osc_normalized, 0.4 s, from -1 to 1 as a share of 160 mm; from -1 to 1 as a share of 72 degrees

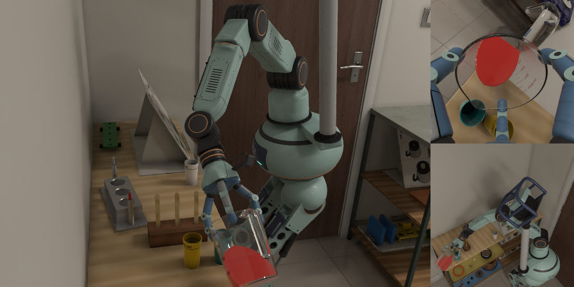R 331 625 145, -14 79 -59, 97 23 8, 110, tips 0 -64 147, 54 31 147, -55 32 147. Base. Camera 576 1390 697, -22 -89 -41, -97 23 3

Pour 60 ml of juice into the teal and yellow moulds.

[0.015, -0.047, 0.017, 0.102, 0.016, 0.003, -0.35, 0.000, 0.000, 0.000, 0.000, 0.000, 0.000, 0.000, 0.000, 0.000, 0.000, 0.000, 0.000]
